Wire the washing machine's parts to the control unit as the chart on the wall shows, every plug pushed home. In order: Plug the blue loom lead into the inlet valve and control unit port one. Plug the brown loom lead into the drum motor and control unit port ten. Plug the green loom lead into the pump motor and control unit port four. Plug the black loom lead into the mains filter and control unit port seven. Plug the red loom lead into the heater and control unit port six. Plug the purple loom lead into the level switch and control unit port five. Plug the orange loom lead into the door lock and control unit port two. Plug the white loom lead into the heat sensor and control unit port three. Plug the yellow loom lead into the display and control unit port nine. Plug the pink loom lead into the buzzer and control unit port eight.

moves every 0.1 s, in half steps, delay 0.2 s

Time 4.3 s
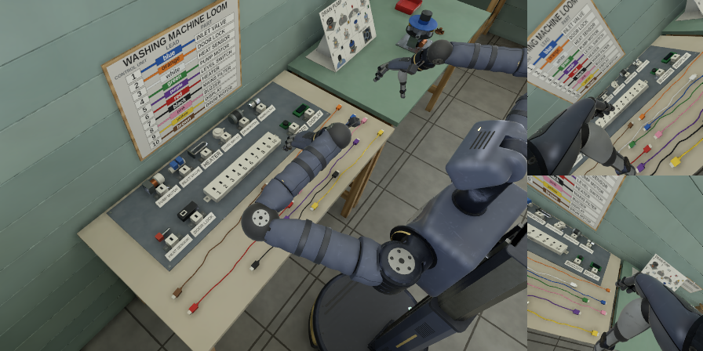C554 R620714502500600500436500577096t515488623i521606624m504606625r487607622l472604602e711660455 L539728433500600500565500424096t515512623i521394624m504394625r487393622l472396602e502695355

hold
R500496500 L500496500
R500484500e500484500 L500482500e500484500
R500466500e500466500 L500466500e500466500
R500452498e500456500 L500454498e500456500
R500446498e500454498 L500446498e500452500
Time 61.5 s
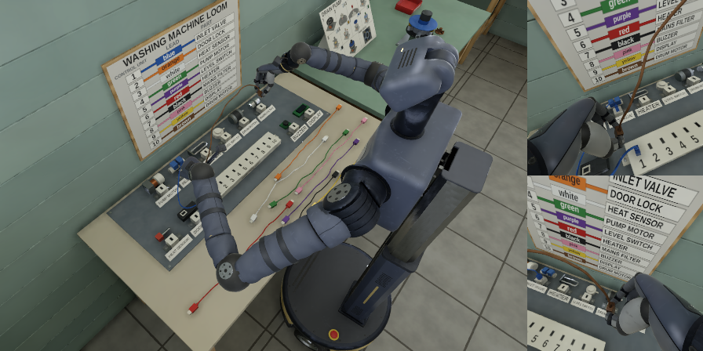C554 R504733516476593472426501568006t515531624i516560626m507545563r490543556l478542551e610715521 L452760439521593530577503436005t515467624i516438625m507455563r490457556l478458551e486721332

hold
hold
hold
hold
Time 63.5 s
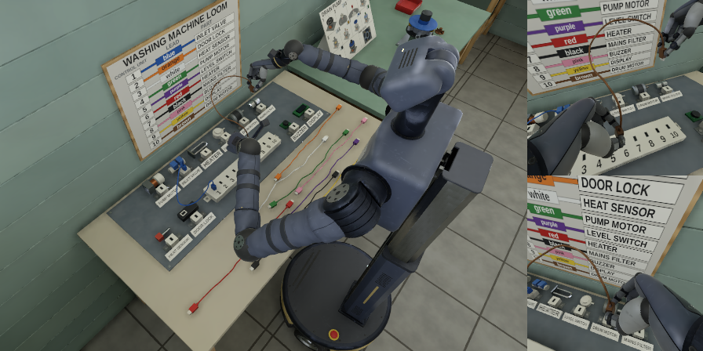C554 R496741531467586462426501567006t516531624i516560626m507545563r490543556l478542551e607718519 L493763475531586540578501437005t516467625i516438625m507455563r490457556l478458551e496738360

R484586523489502512500t500510497i501492497 L551534570513500491500t499491497i501510497
R487596520489500510500t500511497i501490497 L541538561513500491500t499489496i501511496
R489598512494500509500t501513496i502488496 L523540549510498492500t500487496i502513496
R493594504496500507500t501515495i502486495 L508538537508498494500t501485495i502515495
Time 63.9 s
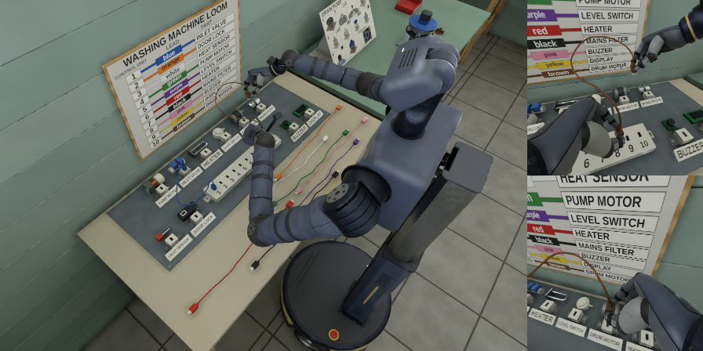C554 R492756537461581456426501567006t516531624i516560626m507545563r490543556l478542551e604724515 L507769492536581547578501438005t516467624i516438625m507455563r490457556l478458551e506743374

R496572501497500503500t502516495i503484494 L501530523t502483494i503516494
R498546500t502517494i503482493 L499520512t502482494i503518494
R498520500 Lt502485495i503516495
Rt501512497i502488496 Lt501491497i501510497
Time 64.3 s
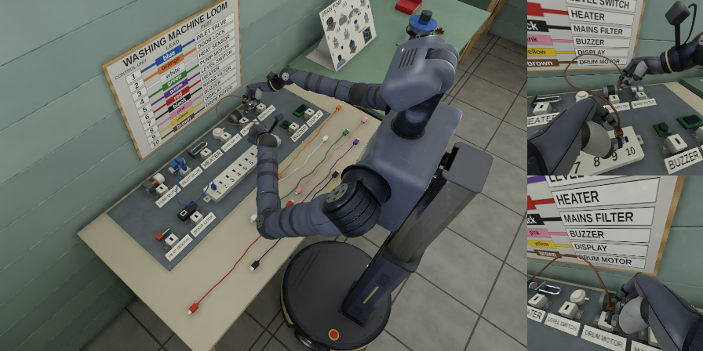C554 R490776539457577452425500567005t516532624i516560626m507545563r490543556l478542551e599731509 L510777501540576551579500438004t515466624i515439625m507455563r490457556l478458551e512745380

R500498500t500507498i501492498 Lt501492498i501508498
L498500500
hold
L500500500500500498500
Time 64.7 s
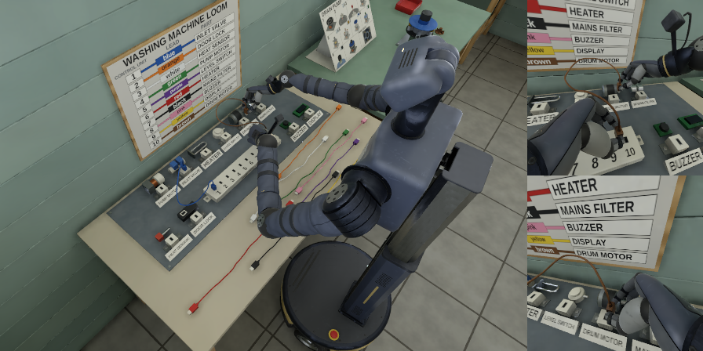C554 R490778539457577452425500567006t516532624i516560626m507545563r490543556l478542551e598731508 L510778501540576551579501438005t515467624i515439625m507455563r490457556l478458551e512745380

hold
hold
hold
hold
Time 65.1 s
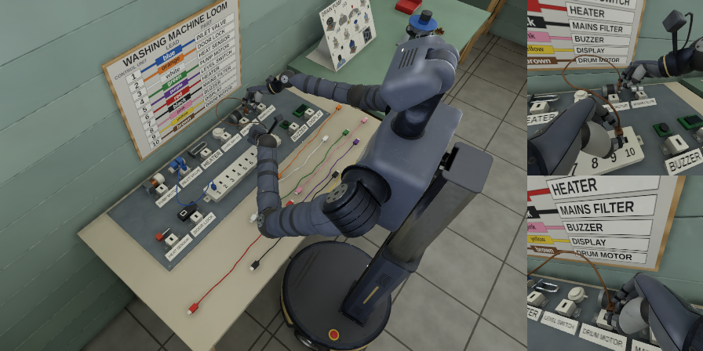C554 R490778539457577452426500567006t515532624i515560626m507545563r490543556l478542551e598731508 L510778501540576551579500438005t515467624i515438626m507455563r490457556l478458551e512745380

hold
hold
hold
hold
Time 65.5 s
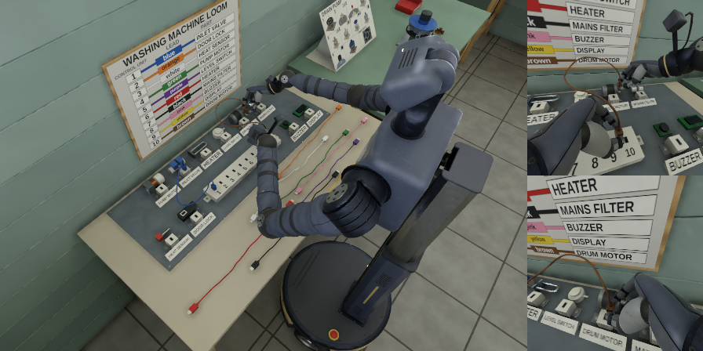C554 R490778539457577452426500567006t515532624i515560626m507545563r490543556l478542551e598731508 L510778501540576551579500438005t515467624i515438626m507455563r490457556l478458551e512745380

hold
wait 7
R497502495500502502500 L503500505500500502500
R494504490 L508502510499500504500
R493508488501500504500 L515506516499502506500
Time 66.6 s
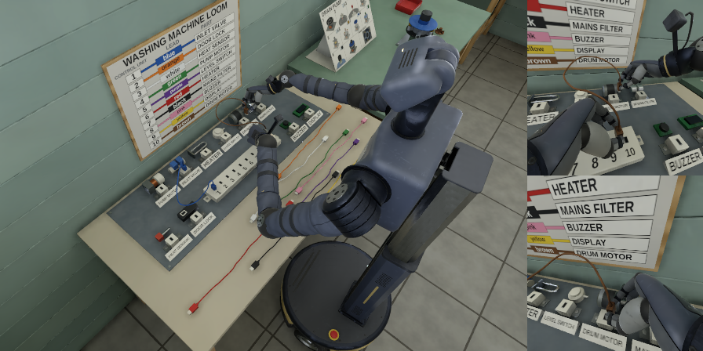C554 R490778539457577452426500567006t515532624i515560626m507545563r490543556l478542551e598731508 L510778501540576551579500438005t515467624i515438626m507455563r490457556l478458551e512745380

R493510488501500504500 L516510518498502508500
R493514488499502504500 L513514515501502506500
R494516490499502504500 L512516511501502504500
R495514495 L507514506499500504500
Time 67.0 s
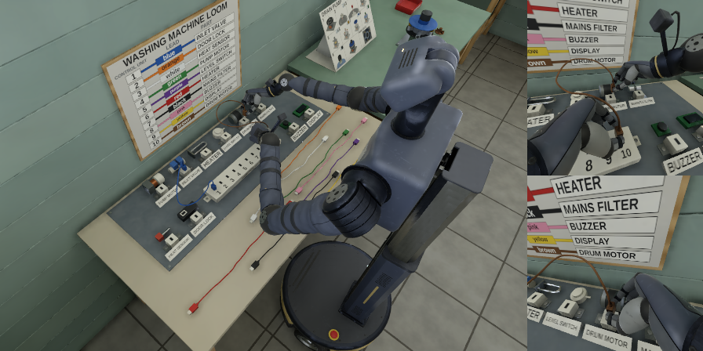C554 R488780537455576453426498567006t515532624i515560626m507545563r490543556l478542551e598733506 L512779504538578550578503438005t515467624i515438626m507455563r490457556l478458551e515745384

R497508497 L503508503
L500506500
hold
R502500500
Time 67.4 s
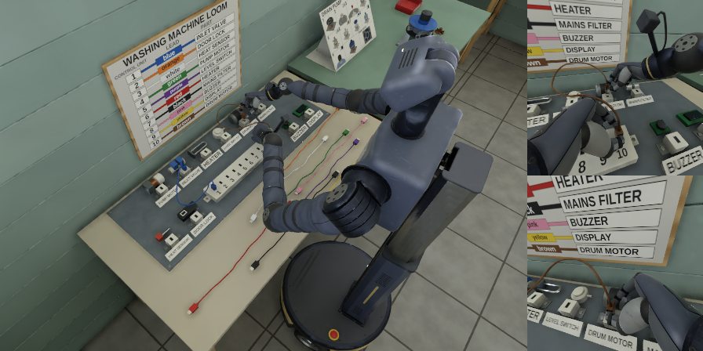C554 R487783535453575453427497568006t515532624i515560626m507545563r490543556l478542551e597734505 L514782506536579550578505437005t515467624i515438626m507455563r490457556l478458551e517746386

hold
hold
hold
hold
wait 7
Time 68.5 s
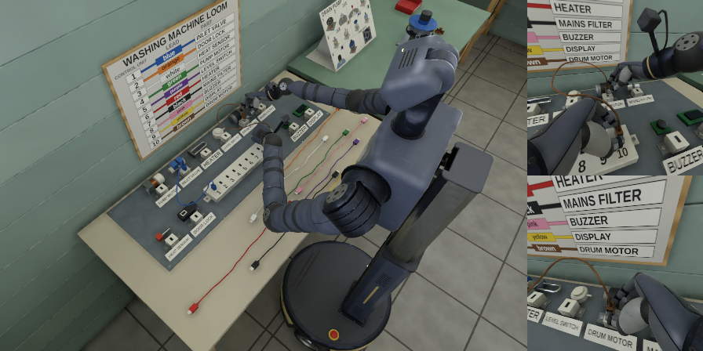C554 R487783535453575453427497568006t515532624i515560626m507545563r490543556l478542551e597734505 L514783506536579550578505437005t515467624i515438626m507455563r490457556l478458551e517746385

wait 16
Rt500507498i502491497
hold
hold
hold
hold
hold
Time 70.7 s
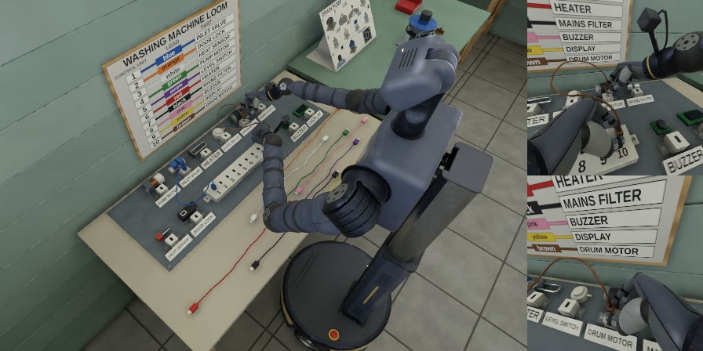C554 R487783535453575453427497568006t515531624i516560626m507545563r490543556l478542551e597734505 L514783506536579550578505437005t515467624i515438626m507455563r490457556l478458551e517746385

hold
hold
hold
R500502498500498500500t501511497i501488496 L502502500t501488497i502513496
R499506498t501512497 L502504500t501487496i502514495
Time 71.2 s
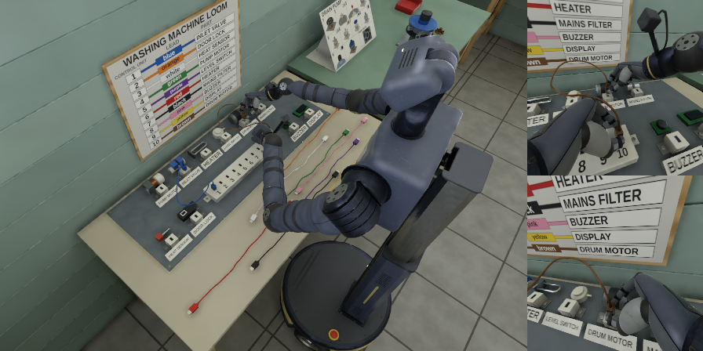C554 R487783535453575453427497568006t515531624i516560626m507545563r490543556l478542551e597734505 L514783506536579550578505437005t515467624i515438626m507455563r490457556l478458551e517746385

R498508500502498500500t501513497i502487496 L502506500
R500508500 L500508500t501487496
R500506498 L500508498
R500510498 L500508498
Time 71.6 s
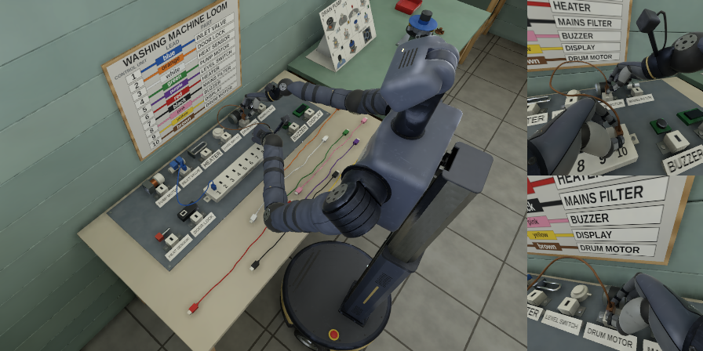C554 R487784535454575453426496567005t515532624i516560626m507545563r490543556l478542551e596735504 L514784506536579550578505437004t515466624i515439625m507455563r490457556l478458551e517746386

R500512500t501515495i502484494 L500510498t501485495i502515495e494498499
R502514499t502518494i503481493 L500514498t502482494i503518494e494498499
R502516499t502521492i503479491 L499516498t502480493i504521493e499502498
R500516498t502523491i504476489 L499516498t502477491i504523491e502502499
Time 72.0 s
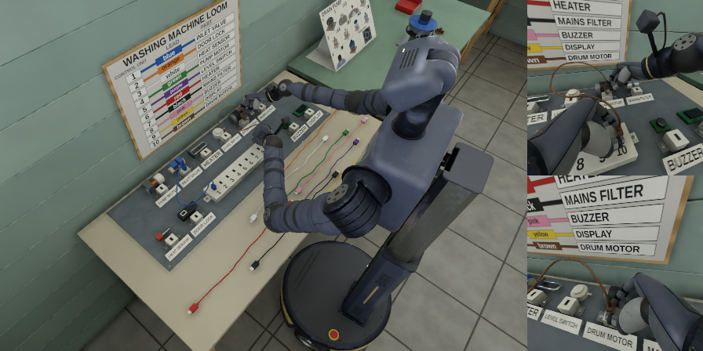C554 R487785535453575453426496567005t515532624i516559626m507545563r490543556l478542551e596735504 L514784506536579551578505437004t515466624i515439625m507455563r490457556l478458551e517746385

Rt502525490i504474488 Lt503475490i504526489e502502499
Rt502526489i505473487 Lt503472488i505528487
L500512500
R502512500
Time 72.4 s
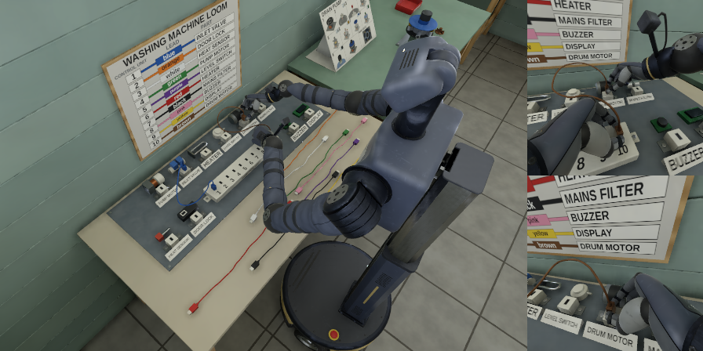C554 R487785535453575453426496567004t516533624i516559625m507545563r490543556l478542551e595735503 L514785506536578551578506437003t515466624i515439625m507455563r490457556l478458551e517746385

hold
hold
hold
hold
